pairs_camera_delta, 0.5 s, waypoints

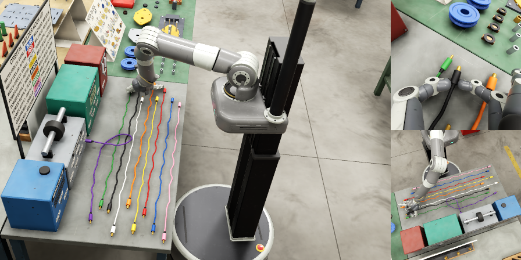R -310 -232 2404, -26 10 96, 91 -32 28, 13, tips 0 -22 157, 30 121 160, 0 14 159, -30 122 159. Base. Camera 1490, 9 -73 -67

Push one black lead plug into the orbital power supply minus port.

position x=+2 y=+2 z=+4 rotation rx=+0.3 ry=+0.7 rz=-0.4 grip=-13 thumb thumb_x=+0 thumb_y=+4 thumb_z=-1 index index_x=+0 index_y=-4 index_z=+4 middle middle_x=+0 middle_y=-4 middle_z=-2 ring ring_x=+0 ring_y=-4 ring_z=+3 | base forward=+0 left=+0 turn_left=+0.0
